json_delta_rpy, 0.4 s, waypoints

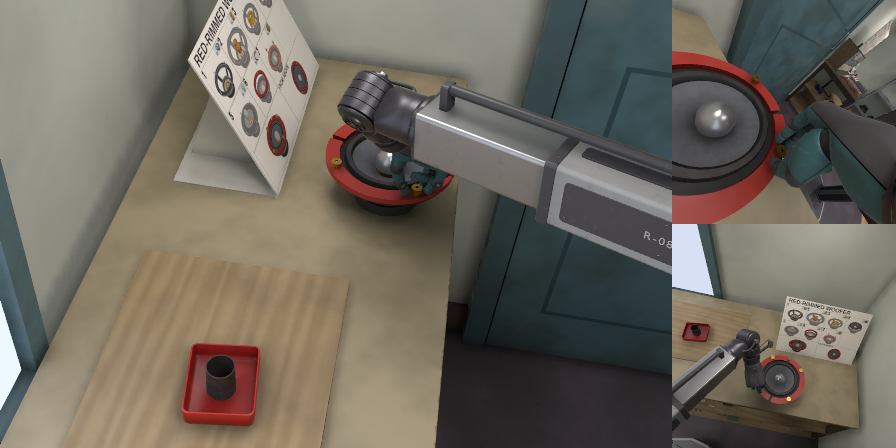R 606 -250 115, 0 0 -100, -75 -66 0, 21, tips 14 29 122, 24 65 123, 6 66 123, -8 29 71, -18 31 63. Base. Camera 383 818 1059, 23 -68 -70, -92 -37 7

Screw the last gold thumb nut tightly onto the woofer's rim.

{"arm": {"position": {"x": -1.7, "y": 1.0, "z": 1.2}, "rotation": {"roll": 0.1, "pitch": 0.1, "yaw": 51.4}, "grip": 0.24, "thumb": {"thumb_x": 0.2, "thumb_y": -0.1, "thumb_z": 0.1}, "index": {"index_x": -0.2, "index_y": 1.1, "index_z": -0.2}, "middle": {"middle_x": 0.5, "middle_y": 0.4, "middle_z": 0.5}, "ring": {"ring_x": 0.0, "ring_y": 1.5, "ring_z": 4.5}, "little": {"little_x": -0.2, "little_y": 1.2, "little_z": 2.7}}}
